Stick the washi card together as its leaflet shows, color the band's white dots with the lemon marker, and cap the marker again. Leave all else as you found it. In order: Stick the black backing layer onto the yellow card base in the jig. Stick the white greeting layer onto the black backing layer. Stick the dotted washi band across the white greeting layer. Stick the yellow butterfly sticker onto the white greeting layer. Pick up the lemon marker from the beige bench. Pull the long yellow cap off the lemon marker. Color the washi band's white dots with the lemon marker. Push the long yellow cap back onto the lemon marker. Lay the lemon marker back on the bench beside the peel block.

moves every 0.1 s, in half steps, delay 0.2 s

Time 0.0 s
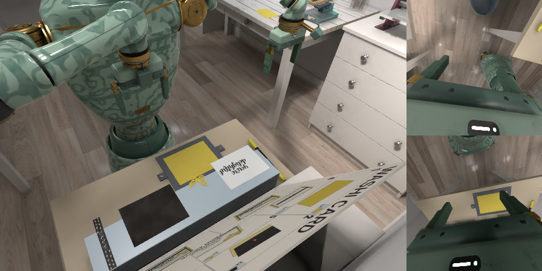C546 R461612384500600500584500555110e409566335 L564617439500600500417500445110e550554510

hold
R498492501e496480504 L498492501e490470498
R499478503e486446512 L497478504e475422490
R497460504499500498500e478420520 L497460504e468394485
R496452502e478416522 L497450504e469396482
R498452501e481426520 L499452503e474412484
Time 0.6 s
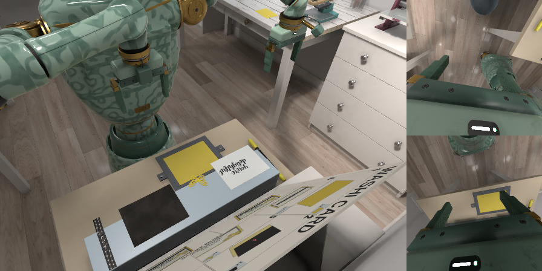C546 R461608385500600499584500555110e407556337 L564613439501600500417500445110e546541508

R502462499e485438519 L502462499e484430486
R501478497501500502500e491456513 L501480497e493450486
R499494498e495478507 Le496474488
hold
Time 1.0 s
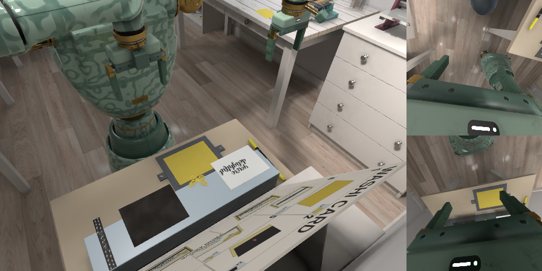C546 R461600384500600500584500555110e403543341 L564605439501600500416500445110e543525504

hold
hold
hold
B497502499
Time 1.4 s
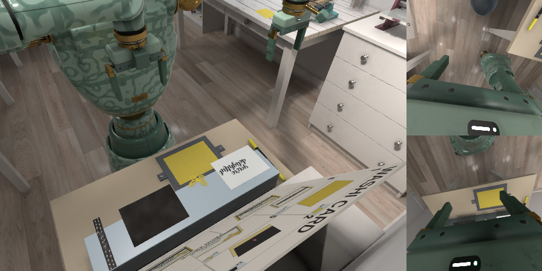C546 R461600384500600500584500555110e403542341 L564605439500600500416500445110e542524504

B488507497
B477512495
B471516493
B470517493
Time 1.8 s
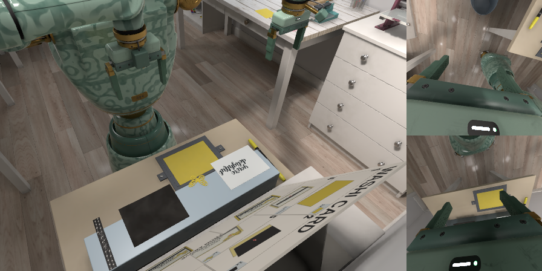C546 R460600389500600500584500554110e402542347 L563605443500600500416500446110e542524508

B476513494
B487507497
hold
hold
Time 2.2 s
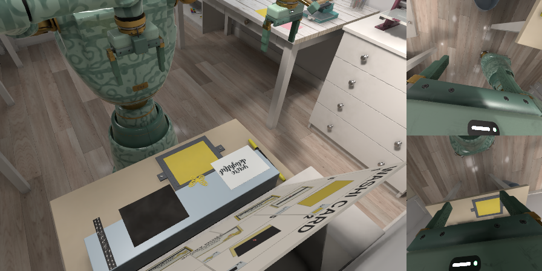C546 R458600401500600499585500553110e399542358 L562605453501600499415500447110e542524518

hold
hold
hold
hold
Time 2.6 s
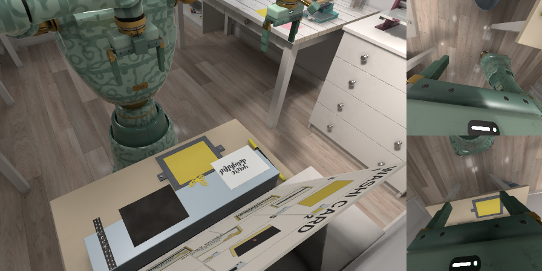C546 R458600400500600500585500553110e399542359 L562605453501600500415500447110e542524518

hold
L501500502
L504502507498498501500
L506506513497496504500e507520519
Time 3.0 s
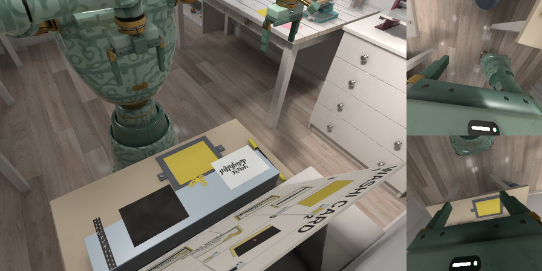C546 R458600400500600500585500553110e399542359 L562605453501600500415500447110e542524518

L512510519498494505500e512534530
L514518524496492506500e516548537
L515526526495490509500e519562542
L512536525495490512500e522578540
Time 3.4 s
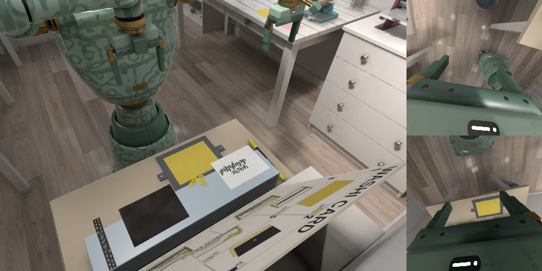C546 R458600400500600500585500553110e399542359 L564608456497600497418496443110e544531523

L508548521495492513500e524590535
L501558511496496515500e526604525
L493564499497500517500e526612512
L485570483497504517500e525620497
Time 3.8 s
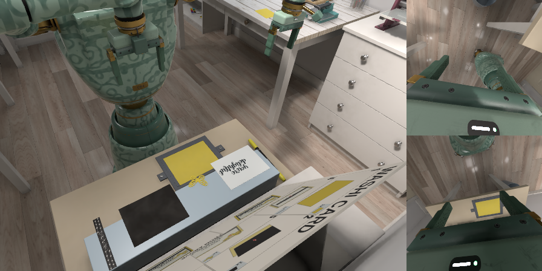C546 R458600400500600500585500553110e399542359 L566617461487599493422486439110e549550531

L476572465498508514500
L466570445499514512500e523626453
L458564429501520511500e520620432
L452552412501526506500e517604412
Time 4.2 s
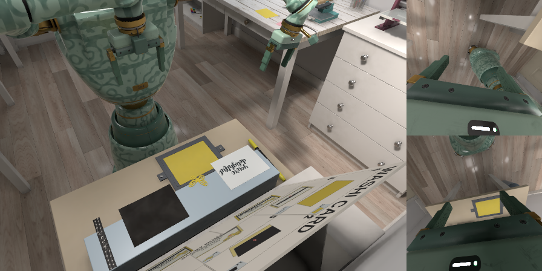C546 R458600400500600500585500553110e399542359 L562633454475597493421475444110e554576527

L449540400500528500500e512588398
L447526392499530494500e506570390
L448510390496530488500e500554382
L451496392496530484500
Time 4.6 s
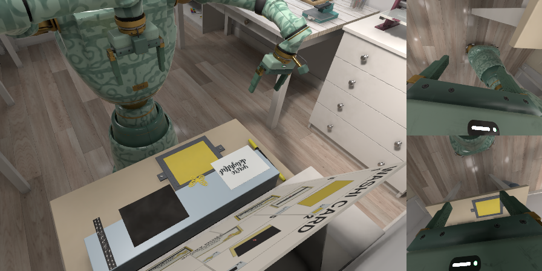C546 R458600400500600500585500553110e399542359 L551643434472596499412474461110e557595505

L454486398497528481500
L457476403497526479500
L460470415494524479500e482500404
L465470430495520480500e481496420
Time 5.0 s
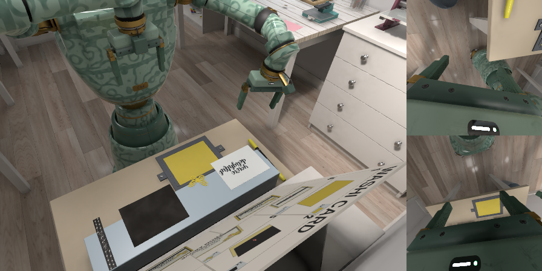C546 R458600400500600500585500553110e399542359 L542640411485599503403486481110e555599481

L472472443496514482500e482492436
L479478457496510487500
L487484473496508491500
L494492487
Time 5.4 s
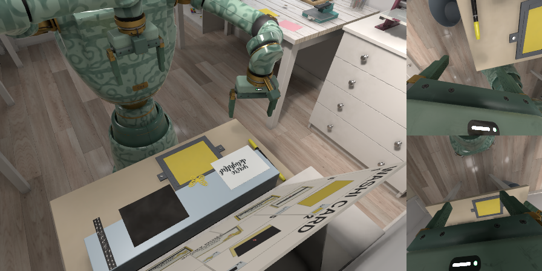C546 R458600400500600500585500553110e399542359 L535635398498600501400498493110e551598466

hold
L498500501500500500500
hold
hold
hold
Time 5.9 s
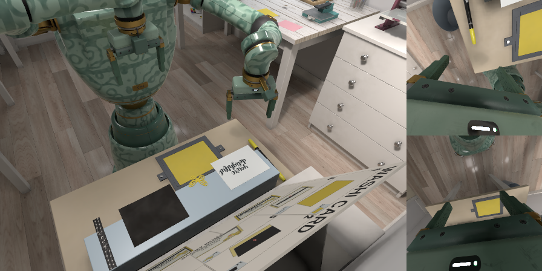C546 R458600400500600500585500553110e399542359 L535634397500600500400500495110e551597464

L499498503
hold
L499498503
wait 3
R499500503502500499500
R502502508505502497500
R505502515512504496500e498510496
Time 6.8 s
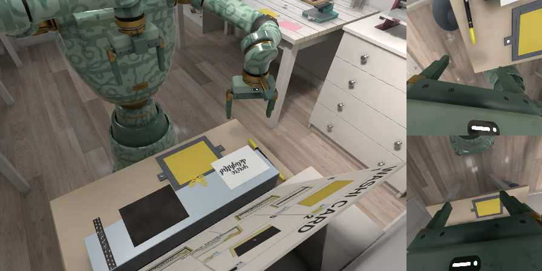C546 R458600400500600500585500553110e399542358 L535634397500600500400500495110e551597465

R509504522517508494500e496508497
R512504530522510491500e490514494
R515504539529514490500e488518488
R519500547537518489500e486524489
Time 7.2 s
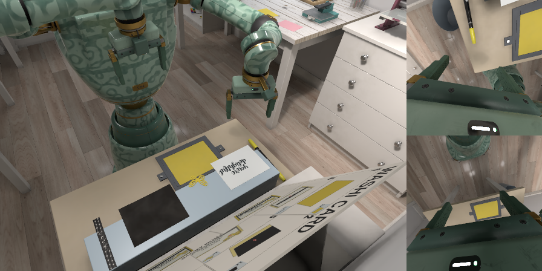C546 R460601404504600509587492549110e398545357 L535634397500600500400500495110e551597465

R524494553544522489500e485530487
R527486558550526489500e482534487
R532476560557532490500e479540486
R538462555564538490500e472542485
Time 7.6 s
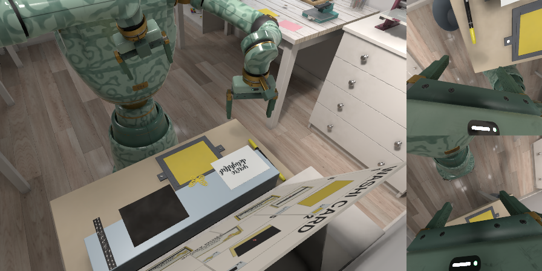C546 R464600414514593535591474532110e395550355 L535634397500600500400500495110e551597465

R544448548570544492500e471546486
R548438539575550494500e470548488
R554428520581554498500e468550489
R558422496586558502500e467550492
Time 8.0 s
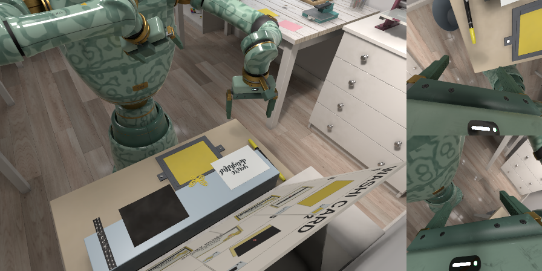C546 R473592425534567566592464489110e390559352 L535634397500600500400500495110e551597465

R562420467589562505500e463552494
R561424439593566508500e462552496
R559436411595568511500e461554497
R552456383596568513500e460552500
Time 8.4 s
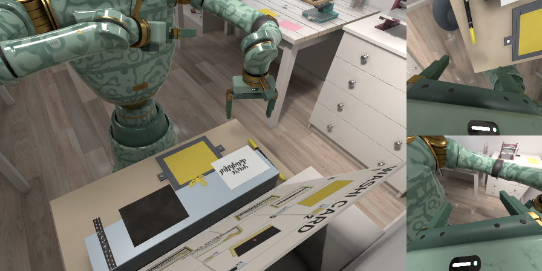C546 R485576422565523573576490436110e383568351 L535634397500600500400500495110e551597465

R540478360596570513500
R524504345595570516500
R507528338590570516500
R490554335586572516500e462538510
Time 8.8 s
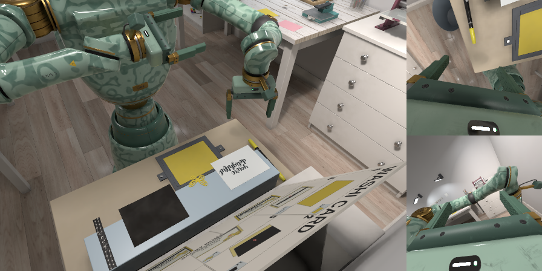C546 R495569396593492537536550421110e375578352 L535634397500600500400500495110e551597465

R470576341581572516500e463534511
R452592354575570516500e463532511
R438604370566568516500e466530512
R425608390559564515500e469526513
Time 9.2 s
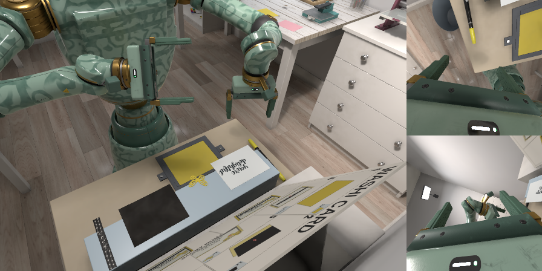C546 R492581362598497482495591459110e367586354 L535634397500600500400500495110e551597465

R416606407551562517500e470522512
R410602426545558518500e472518512
R412592443537552517500
R414582458532546515500
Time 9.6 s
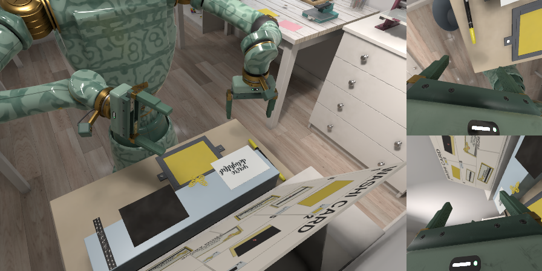C546 R476603340580523445476597505110e360590357 L535634397500600500400500495110e551597465

R422570469525540514500
R431558478520534513500
R442544486515528513500
R455532491512520510500
